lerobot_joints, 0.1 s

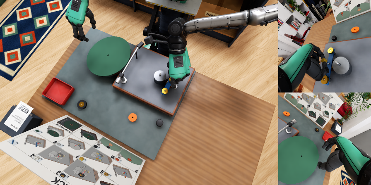R joints 100 75 -73 133 -109 86 -119, 442 -231 1050, 0 0 -100, 100 -8 0, 50, tips 15 14 124, 24 79 125, 6 79 125, -10 40 66, -22 39 60. L joints 124 43 -119 127 -120 86 -64, 474 150 947, 8 2 -100, -86 -50 -8, 0, tips 18 -37 104, 18 -59 108, 6 -45 62, -10 -42 56, -22 -42 51. Torso joints 231. Base. Camera 745 163 1588, -25 -18 -95, -40 92 -6
{"right_j1.pos": 100.4, "right_j2.pos": 75.2, "right_j3.pos": -73.0, "right_j4.pos": 133.3, "right_j5.pos": -109.3, "right_j6.pos": 86.2, "right_j7.pos": -118.6, "right_grip.pos": 52, "right_thumb_x.pos": 15.3, "right_thumb_y.pos": 14.5, "right_thumb_z.pos": 124.4, "right_index_x.pos": 23.8, "right_index_y.pos": 79.3, "right_index_z.pos": 125.1, "right_middle_x.pos": 6.1, "right_middle_y.pos": 79.2, "right_middle_z.pos": 125.4, "right_ring_x.pos": -9.7, "right_ring_y.pos": 40.2, "right_ring_z.pos": 66.0, "right_little_x.pos": -21.5, "right_little_y.pos": 39.3, "right_little_z.pos": 59.8, "left_j1.pos": 124.2, "left_j2.pos": 43.2, "left_j3.pos": -119.3, "left_j4.pos": 126.7, "left_j5.pos": -120.3, "left_j6.pos": 85.6, "left_j7.pos": -63.8, "left_grip.pos": 0, "left_thumb_x.pos": 18.0, "left_thumb_y.pos": -37.0, "left_thumb_z.pos": 103.9, "left_index_x.pos": 18.2, "left_index_y.pos": -59.0, "left_index_z.pos": 108.2, "left_middle_x.pos": 6.2, "left_middle_y.pos": -45.2, "left_middle_z.pos": 62.4, "left_ring_x.pos": -10.4, "left_ring_y.pos": -42.2, "left_ring_z.pos": 55.7, "left_little_x.pos": -22.0, "left_little_y.pos": -41.5, "left_little_z.pos": 50.6, "t1.pos": 231.3, "forward.pos": 0.0, "left.pos": 0.0, "turn_left.pos": 0.0}

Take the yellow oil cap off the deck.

{"right_j1.pos": 100.4, "right_j2.pos": 75.2, "right_j3.pos": -73.0, "right_j4.pos": 133.4, "right_j5.pos": -109.3, "right_j6.pos": 86.3, "right_j7.pos": -118.6, "right_grip.pos": 52, "right_thumb_x.pos": 15.4, "right_thumb_y.pos": 14.1, "right_thumb_z.pos": 124.4, "right_index_x.pos": 23.8, "right_index_y.pos": 79.5, "right_index_z.pos": 125.1, "right_middle_x.pos": 6.1, "right_middle_y.pos": 79.4, "right_middle_z.pos": 125.4, "right_ring_x.pos": -9.8, "right_ring_y.pos": 40.2, "right_ring_z.pos": 66.1, "right_little_x.pos": -21.3, "right_little_y.pos": 39.3, "right_little_z.pos": 59.9, "left_j1.pos": 124.2, "left_j2.pos": 43.6, "left_j3.pos": -119.5, "left_j4.pos": 126.2, "left_j5.pos": -120.5, "left_j6.pos": 85.2, "left_j7.pos": -64.6, "left_grip.pos": 0, "left_thumb_x.pos": 21.4, "left_thumb_y.pos": -59.5, "left_thumb_z.pos": 90.0, "left_index_x.pos": 24.7, "left_index_y.pos": -32.0, "left_index_z.pos": 87.3, "left_middle_x.pos": 6.2, "left_middle_y.pos": -45.2, "left_middle_z.pos": 62.3, "left_ring_x.pos": -10.7, "left_ring_y.pos": -42.4, "left_ring_z.pos": 55.6, "left_little_x.pos": -21.3, "left_little_y.pos": -41.1, "left_little_z.pos": 50.8, "t1.pos": 231.3, "forward.pos": 0.0, "left.pos": -0.1, "turn_left.pos": 0.0}
